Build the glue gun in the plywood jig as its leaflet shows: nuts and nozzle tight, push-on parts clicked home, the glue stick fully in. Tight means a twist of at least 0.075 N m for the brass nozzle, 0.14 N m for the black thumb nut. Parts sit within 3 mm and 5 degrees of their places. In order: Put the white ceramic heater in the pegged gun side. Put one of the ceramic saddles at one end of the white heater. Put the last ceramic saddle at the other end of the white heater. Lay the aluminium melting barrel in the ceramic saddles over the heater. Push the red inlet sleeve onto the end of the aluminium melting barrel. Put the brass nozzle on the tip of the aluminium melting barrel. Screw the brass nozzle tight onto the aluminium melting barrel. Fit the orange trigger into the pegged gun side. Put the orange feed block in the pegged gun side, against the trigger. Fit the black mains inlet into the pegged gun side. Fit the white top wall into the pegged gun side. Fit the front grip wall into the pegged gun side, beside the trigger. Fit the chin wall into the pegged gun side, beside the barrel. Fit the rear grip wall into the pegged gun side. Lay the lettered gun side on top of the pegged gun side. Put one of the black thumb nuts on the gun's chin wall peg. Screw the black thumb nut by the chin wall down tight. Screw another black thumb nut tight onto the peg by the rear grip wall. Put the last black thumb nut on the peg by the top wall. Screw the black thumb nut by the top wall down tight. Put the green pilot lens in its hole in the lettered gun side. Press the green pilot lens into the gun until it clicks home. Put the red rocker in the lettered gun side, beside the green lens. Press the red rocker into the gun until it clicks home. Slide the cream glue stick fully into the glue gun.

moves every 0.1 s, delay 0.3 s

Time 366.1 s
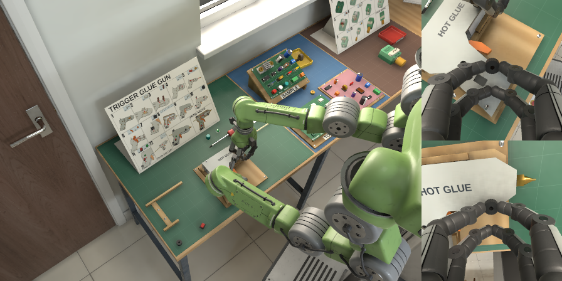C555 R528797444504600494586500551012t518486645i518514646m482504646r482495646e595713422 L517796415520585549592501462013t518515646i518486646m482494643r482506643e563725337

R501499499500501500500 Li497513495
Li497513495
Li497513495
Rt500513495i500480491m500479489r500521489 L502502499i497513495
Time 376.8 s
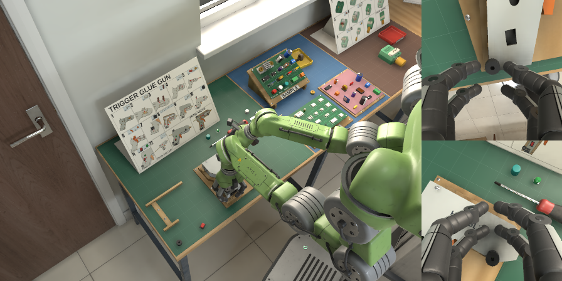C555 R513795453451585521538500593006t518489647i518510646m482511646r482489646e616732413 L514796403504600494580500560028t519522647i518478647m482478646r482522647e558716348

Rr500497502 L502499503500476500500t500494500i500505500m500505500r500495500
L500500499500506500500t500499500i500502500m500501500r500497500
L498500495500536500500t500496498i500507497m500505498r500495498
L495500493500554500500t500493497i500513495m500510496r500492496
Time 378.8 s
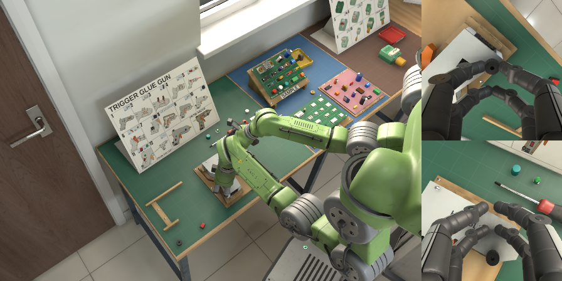C555 R514795453451585521538500593006t518489647i518510646m482511647r482489647e616732413 L508797408494600503456500410013t519515646i518485647m482495643r482507643e559725347

L508499503500561500500
Rm500501500 L509500501500561500500
L509499499500561500500
L509499497500561500500
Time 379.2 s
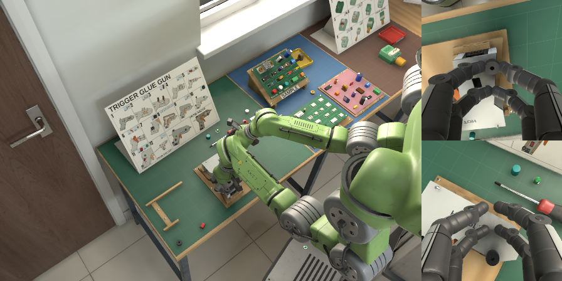C555 R513795453451585521538500593006t518489647i518510646m482511647r482489647e616732413 L511797411498600507403500476013t519515646i518485647m482495643r482507643e559728346

L508500495500561500500
L506499494500561500500
L505499493499561500500
L504499494499548500500
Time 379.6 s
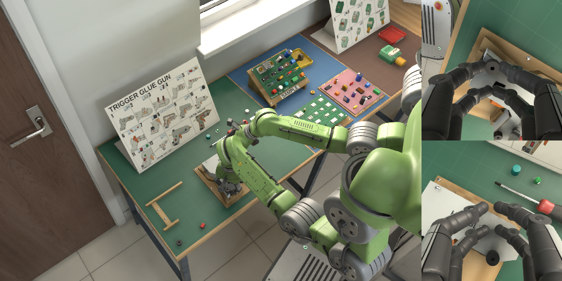C555 R513795453451585521538500593006t518489647i518510646m482511646r482489647e616732413 L514797410503600506414499551013t519515647i518486647m482495643r482507643e560729346

L502499497500525500500
Rr500495502
hold
hold
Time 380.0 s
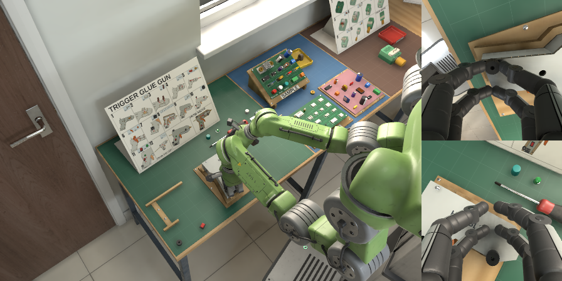C555 R513795453451585521538500593006t518489647i518510646m482511646r482489647e616732413 L516797408506600502473500596013t519515647i518486647m482495643r482507643e560732346

Rm500500501
hold
Re500508500 Le498521502
L500499501
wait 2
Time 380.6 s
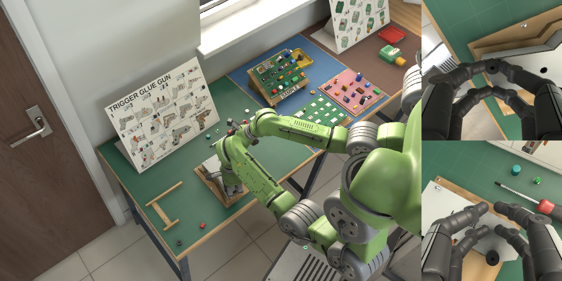C555 R513795453451585521538499593006t518489647i518510646m482511647r482489647e616733413 L516797408506600502474500596013t519515647i518486647m482495643r482507643e560732346

hold
Rm500501500 Lt500495498i500508497m500502499r500498499
L500499501500496500500t500499500i500501500m500501500r500499500
L499498503500476500500t500501500i500499500m500499500r500501500
L497498506500454500500t500502500i500499500m500498500r500502500
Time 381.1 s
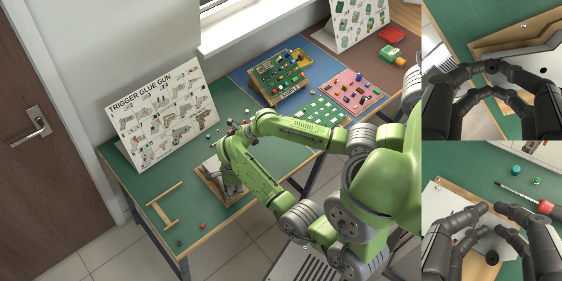C555 R513795453451584521538499593006t518489647i518510646m482511647r482489647e616734413 L516797408506600502473500596014t519515647i518485647m482495643r482507643e560731346

L496499506500442500500t500503500i500499500m500498500r500502500
L494500505500439500500t500503500i500498499m500497500r500503500
L493500504500439500500t500505500i500495499m500490502r500508502
L493500501500439500500i500496499m500488502r500510502
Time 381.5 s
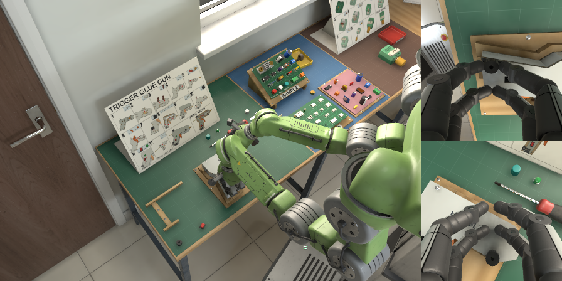C555 R513795453451584521538499593006t518489647i518510646m482511646r482489646e616734413 L515796410505600504435500576019t519517647i518482647m482493644r482509643e559730347

L492500500500439500500m500490502r500509502
L492500498500439500500i500499500m500494501
L492499496500439500500m500496501r500503501
L494499495500439500500
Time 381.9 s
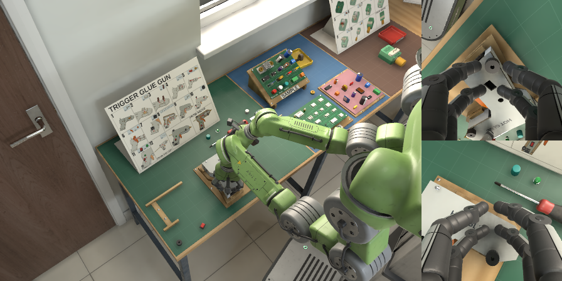C555 R513795453451584521538500593006t518489647i518510646m482511646r482489646e616734413 L511796411499600507401500487028t519522647i518478646m482482645r482519645e559728347

L495500494500439500500
L497500492499439500500
L498500491500439500500r500501500
Rm500501501 L500500491500439500500
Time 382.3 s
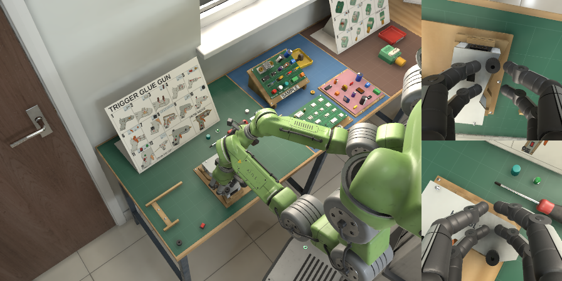C555 R513795453451584521538500593006t518489647i518510646m482511646r482489646e616734413 L508796409495600504447500415028t519522647i518478646m482478646r482521646e559725347

L502500492500439500500
L503499492499439500500
L505499493499439500500
L506499494500439500500
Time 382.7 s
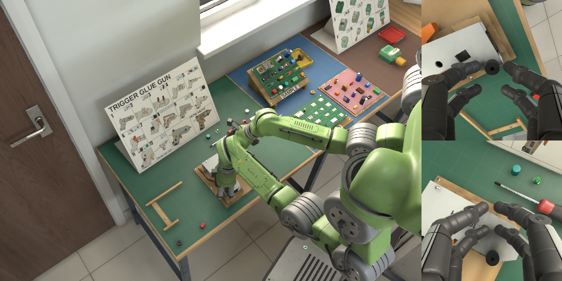C555 R513795453451584521538499593006t518489647i518510646m482511647r482489647e616734413 L508796405494600498532500405028t519522647i518478646m482478646r482522646e559722347

L508500496500439500500
L509500497500439500500
L509500499500439500500
L509500500500439500500
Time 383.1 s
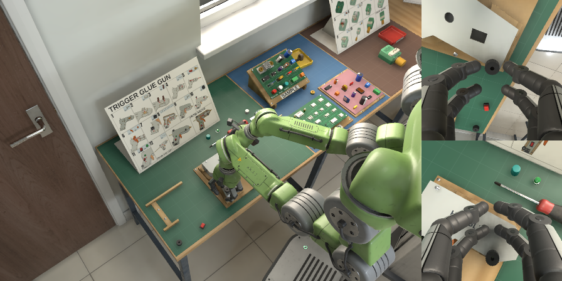C555 R513795453451584521538499593006t518489647i518510646m482511647r482489647e616734413 L510796403498600494594500465028t519522647i518478646m482478646r482522646e558718348

L508500503500439500500
L507499505500439500500t500497500i500502500m500502500r500498500
L506499506500439500500t500495500i500508500m500508500r500492500
L505500506500443500500t500495500i500510500m500506500r500490500
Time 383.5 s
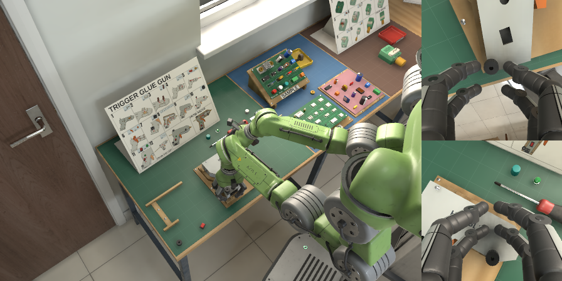C555 R513795453451584521538499593006t518489647i518510646m482511647r482489647e616734413 L513796403503600494592500540028t519522647i518478646m482478646r482522646e558715348

L503500504500464500500t500495500i500505500m500505500r500495500
L501500501500490499500t500495500i500499500m500505500r500496500
L499500497500522500500t500497499i500505498m500503499r500497499
Rm500502500 L497500494500547500500t500495497i500511496m500507497r500492497
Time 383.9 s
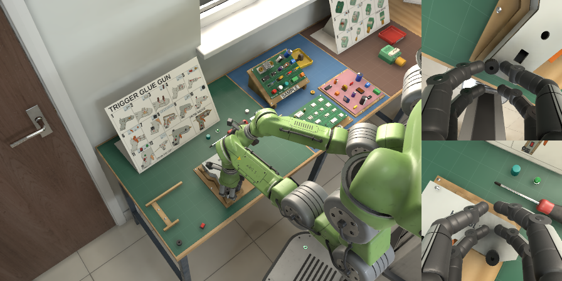C555 R513795453451584521538499593006t518489647i518510646m482511647r482489647e616734413 L516796405506600498530500595017t519517647i518484647m482484646r482514646e557711349

L496500493500559500500t500492496i500516494m500511495r500489495
L494499495500561500500m500509496
L493499497500561500500t500491497i500515495m500506498r500494498
Rm500501501 L492500498500561500500
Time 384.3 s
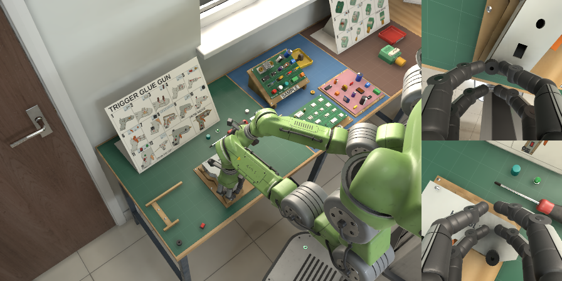C555 R513795453451584521538499593006t518489647i518510646m482511646r482489646e616734413 L515796404505600495566500575014t519515646i518484646m482490645r482509645e558712349

L492499500500561500500
Rr500495503 L492499502500561500500
L493500503500561500500
L494500505501561500500
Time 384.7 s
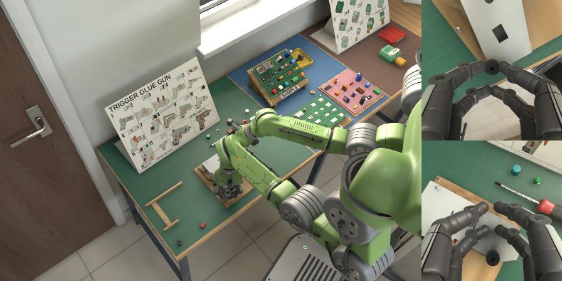C555 R513795453451584521538500593006t518489647i518510646m482511646r482489646e616734413 L511796402499600493599500485014t519515647i518486647m482493644r482506644e558716348

L495500506501561500500
L496500507500561500500
L498499508500561500500
L500499509500561500500
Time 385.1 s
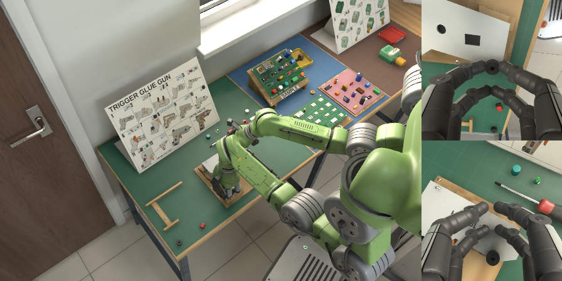C555 R513795453451584521538500593006t518489647i518510646m482511647r482489647e616734413 L508796404495600497552500414013t519515647i518486647m482493644r482506644e559720347

L502500508501561500500
L504499508501561500500
L505499507500561500500
Rr500494502 L507500506500561500500
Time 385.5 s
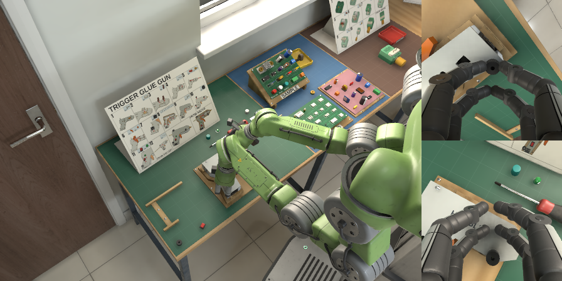C555 R513795453451585521538500593006t518489647i518510646m482511647r482489647e616734413 L508796408494600502467500406013t519515647i518486647m482493644r482506644e559723347

L508500505501561500500
L508499503501561500500
L509499501500561500500
Rm500501500 L509500499500561500500
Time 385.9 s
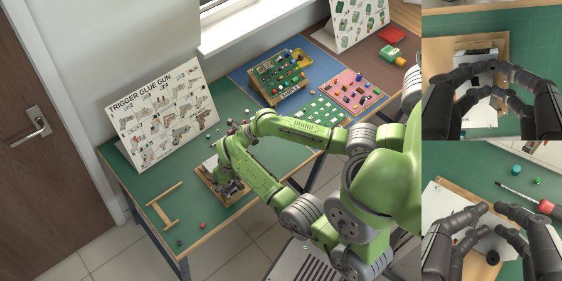C555 R513795453451585521538500593006t518489647i518510646m482511647r482489647e616734413 L510797411498600506406500466013t519515647i518486647m482493644r482506644e559725347

L508500497500561500500
L508499496501561500500
L507499495501561500500
Rm500500501 L505499494500557500500
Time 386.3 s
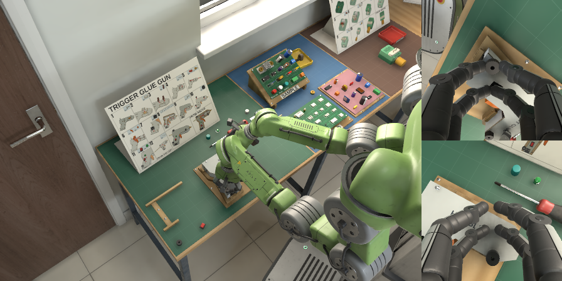C555 R513795453451584521538499593006t518489647i518510646m482511646r482489646e616734413 L514797410504600506414500550013t519515647i518486647m482493644r482506644e559728347

L503500496500537500500
hold
hold
Rr500494502
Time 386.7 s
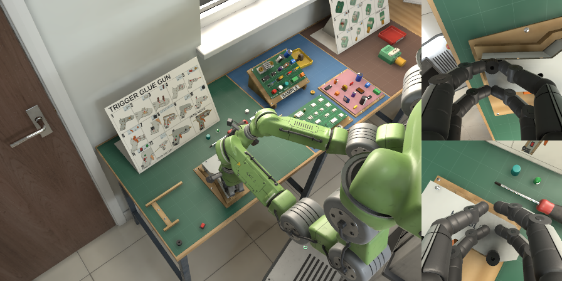C555 R513795453451585521538499593006t518489647i518510646m482511647r482489646e616734413 L516796408507600502471500596013t519515647i518485647m482493644r482506644e559730346

Lt499493497i501511495m500504498r500496498
L501499501500500500500t500498499i500504498m500501499r500499499
L501498501500496500500t500501500i500499500m500499500r500501500
L499498503500475500500t500502500m500499500r500501500
Rm500501500 L497499506500453500500t500502500i500499500m500498500r500502500
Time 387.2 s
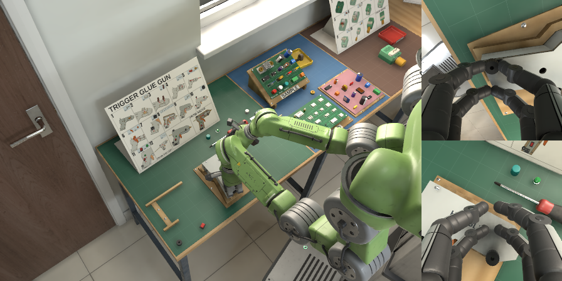C555 R513795453451585521538499593006t518489647i518510646m482511647r482489646e616734413 L516796408507600502473500596014t519515646i518484647m482493644r482506644e559730346

L496500506499441500500t500503500i500499500m500497500r500503500
L494500505499439500500t500505500i500495500m500493501r500508501
L493500503500439500500i500495499m500490502r500511502
Rr500495503 L492500502500439501500i500497499m500491502r500510502
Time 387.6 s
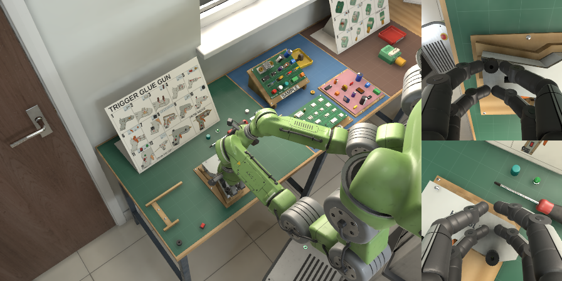C555 R514795453451584521538499593006t518489647i518510646m482511646r482489646e616734413 L515796410505600505426500567020t519518647i518482647m482491644r482508644e559728347

Rm500501501 L492500500500439501500m500493502r500507502
L492500498500439500500r500504501
L493500496500439500500t499500500
L493500495500439500500
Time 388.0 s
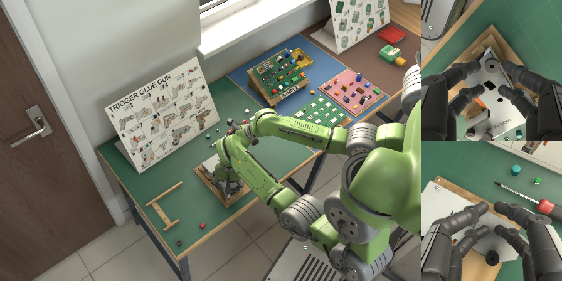C555 R513795453451584521538499593006t518489647i518510646m482511647r482489647e616734413 L511796411499600506401500485028t519522647i518478647m482481646r482519646e559726347

L495500493500439501500m500499500r500501500
L496499492500439501500
Rm500501500 L499499492500439500500
L500499492500439500500
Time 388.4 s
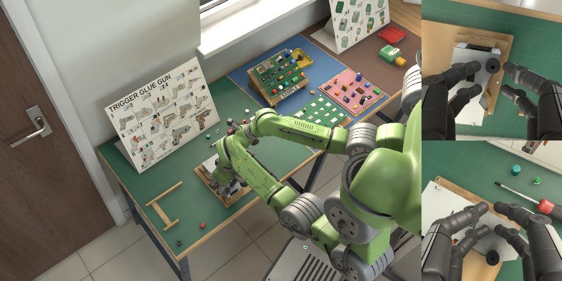C555 R514795453451584521538499593006t518489647i518510646m482511647r482489647e616734413 L508796409495600504439500420028t518522647i518478646m482479647r482521646e559724347

L502500491500439500500
Rr500494502 L503500492500439500500
L505500493500439500500
L507499494500439500500
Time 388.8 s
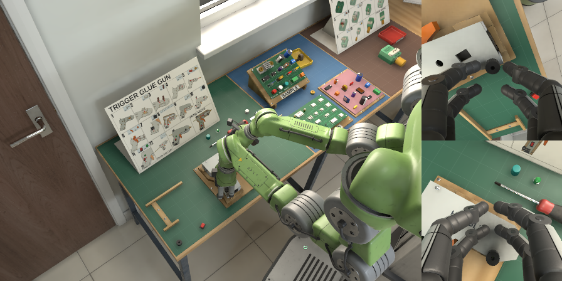C555 R513795453451584521538500593006t518489647i518510646m482511647r482489647e616734413 L508796406493600498523500403028t518522647i518478646m482478647r482522646e559721347

L508500495500439500500
L509500497500439500500
L509500499500439500500
L509499501499439500500
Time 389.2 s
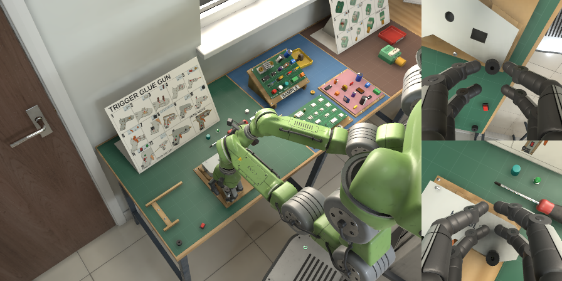C555 R513795453451584521538500593006t518489647i518510646m482511646r482489646e616734413 L510796403498600494594500466028t518522647i518478646m482478647r482522646e558716348

L508499503499438500500
L507499505500439500500t500497500i500502500m500503500r500498500
L506500506500439500500t500495500i500508500m500505500r500492500
L505500506500443500500t500495500i500510500m500505500r500495500
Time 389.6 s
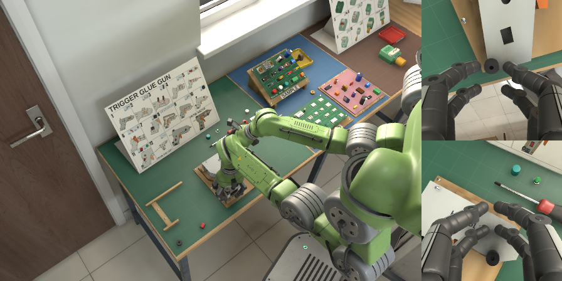C555 R513795453451584521538499593006t518489647i518510646m482511646r482489646e616734413 L513796403503600493591500542028t518522647i518478646m482478647r482522646e558713349

L503500505500463500500t500495500i500505500m500505500r500495500
L501500501500490500500t500495500i500499500m500505500r500495500
L499500497500522500500t500499500i500503499m500501500r500499500
Rr500494503 L498500494500547500500t500497498i500510497m500505498r500495498
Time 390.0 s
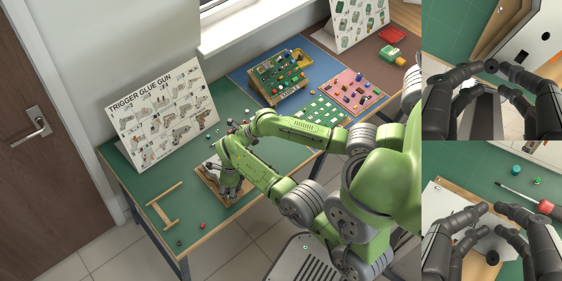C555 R513795453451584521538499593006t518489647i518510646m482511646r482489646e616734413 L516796405507600498528500596016t518516647i518484647m482483647r482516647e557711349

L496500493500559500500t500493497i500515495m500509496r500491496
L494500494500561500500t500491496i500516494m500511495r500489495
L492500496500561500500r500493497
Rm500500501 L492499498500561500500
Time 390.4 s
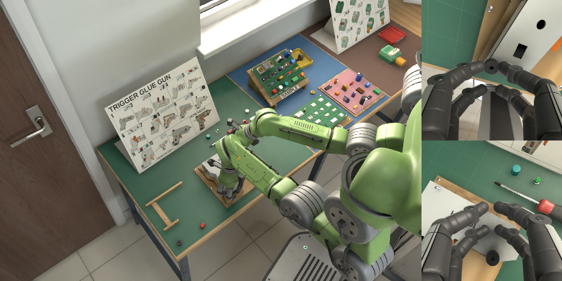C555 R513795453451584521538500593006t518489647i518510646m482511646r482489646e616734413 L515796404506600495565500576015t518515646i518484647m482488646r482512645e557712349

L492499500500561500500m500503499
L492500502500561500500
L493499504500561500500
L494499505500561499500
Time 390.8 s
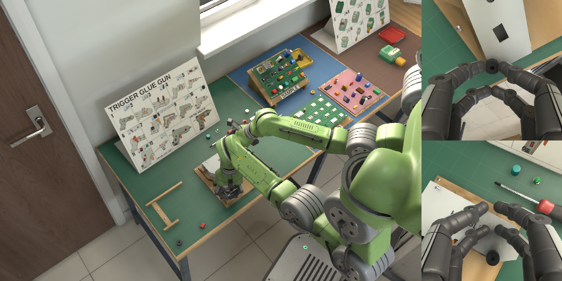C555 R514795453451584521538499593006t518489647i518510646m482511647r482489647e616734413 L511796402499600492599500487014t518515646i518485647m482493643r482506643e558716348

L495500506500561499500
L496500507501561500500
Rm500501500r500494502 L498499508501561500500
L500499509500561500500
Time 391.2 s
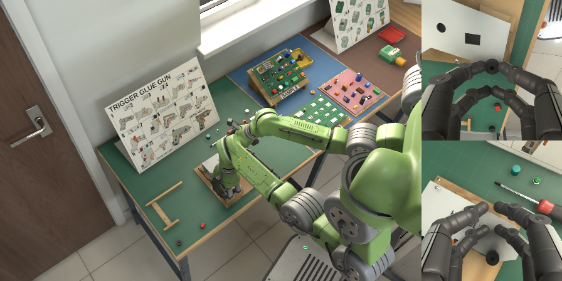C555 R514795453451585521538499593006t518489647i518510646m482511647r482489647e616734413 L508797404495600496553499415014t518515646i518485647m482493643r482506643e558719348

L502499509500561500500
L503499508500560500500
L505500507500561500500i500512495
L507499506500561500500
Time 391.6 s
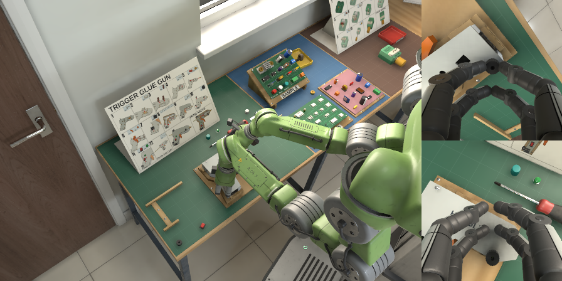C555 R513795453451584521538499593006t518489647i518510646m482511647r482489647e616734413 L507796408493600501479499402014t518515646i518486647m482493643r482506643e559722347

L508499504500561500500
L508500503500561499500
L508499501500561499500
L509499499500561500500
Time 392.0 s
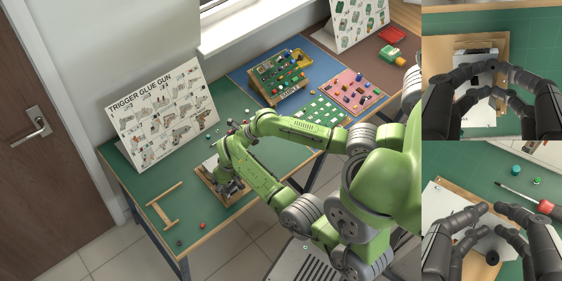C555 R513795453451584521538499593006t518489647i518510646m482511647r482489647e616734413 L510796411497600506407500463014t518516646i518486646m482493643r482506643e559725347

L509499497501561500500
L508499496500561500500
L506499494500561500500
L505500494500557500500
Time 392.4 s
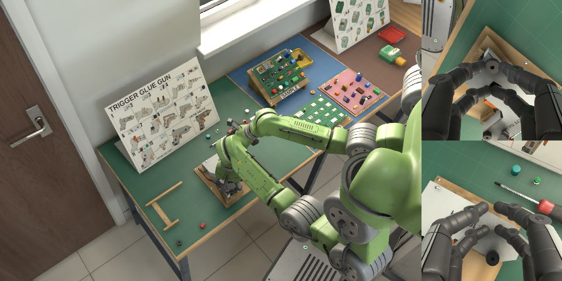C555 R513795453451584521538499593006t518489647i518510646m482511647r482489646e616734413 L514797410503600506413500548014t518515646i518486647m482493643r482506643e559727346

L503499496500537499500
Le500526500
L501499500500502500500
hold
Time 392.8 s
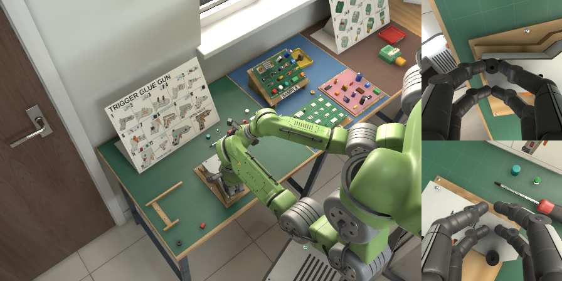C555 R513795453451584521538499593006t518489647i518510646m482511647r482489646e616734413 L516796408507600502469500595014t518515646i518485647m482493643r482506643e559729347

hold
Lt500494498i500511496r500498499
L500499501500496500500t500498499i500504499m500501500r500499500
Rr500494503 L499499503500475500500t500501500i500499500m500499500r500501500
L497500505500453501500t500501500i500499500m500499500r500501500
L495500505500441501500t500502500i500499500m500498500r500502500
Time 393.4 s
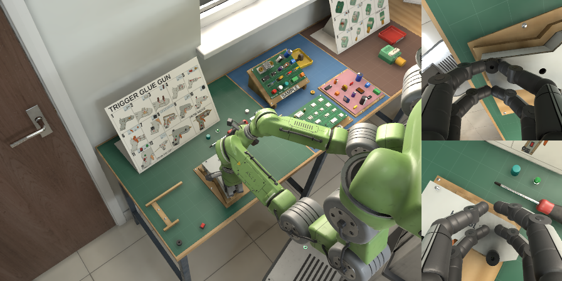C555 R513795453451584521538499593006t518489647i518510646m482511647r482489646e616734413 L516796408507600502471500596014t519515646i518485647m482493643r482506643e559729347

L494500505500439500500t500502500i500498500m500497500r500503500
L492500503500439500500t500505500i500495500m500492501r500508501
L492500502500439500500t500504500i500496499m500490502r500510502
L492500500500439500500m500491502r500509502
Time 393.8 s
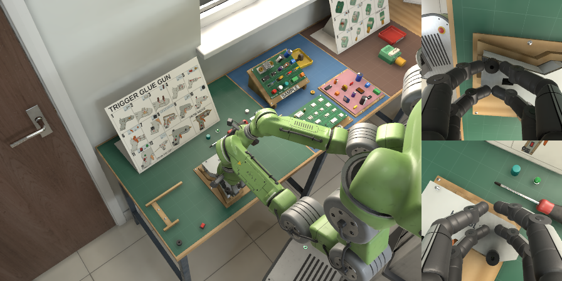C555 R513795453451584521538500593006t518489647i518510646m482511647r482489647e616734413 L514796410504600506418500557019t518517646i518482647m482491643r482508643e559727347

L492500498500440500500m500494502r500507502
L493500495500440500500m500496501
L494499494500439500500r500503501
L495499493500439501500
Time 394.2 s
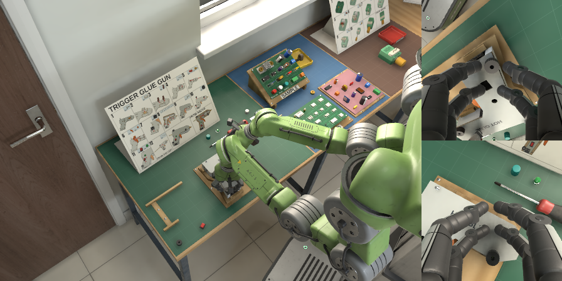C555 R513795453451584521538500593006t518489647i518510646m482511647r482489647e616734413 L511796411499600507401500483027t518521646i518479646m482482645r482517645e559726347

L496500493500439501500
L499500492500439500500
L500500491500439500500
L502499491500439500500
